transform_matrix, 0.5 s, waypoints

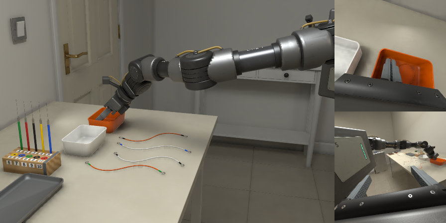R 348 -116 291, -25 97 -7, 97 25 5, 110. L 745 586 45, 57 40 -72, 57 -82 0, 2. Camera -383 1350 533, 67 -66 -32, -70 -72 1
right matrix: -0.070 0.965 -0.251 0.348 0.054 0.255 0.965 -0.116 0.996 0.054 -0.070 0.291; gripper: 0.110
left matrix: 0.586 0.575 0.571 0.745 0.413 -0.818 0.400 0.586 0.697 0.001 -0.717 0.045; gripper: 0.002

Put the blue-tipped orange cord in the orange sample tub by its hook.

right matrix: -0.070 0.966 -0.249 0.348 0.054 0.253 0.966 -0.116 0.996 0.054 -0.070 0.291
left matrix: 0.587 0.574 0.571 0.744 0.413 -0.819 0.399 0.585 0.696 0.002 -0.718 0.029; gripper: 0.000
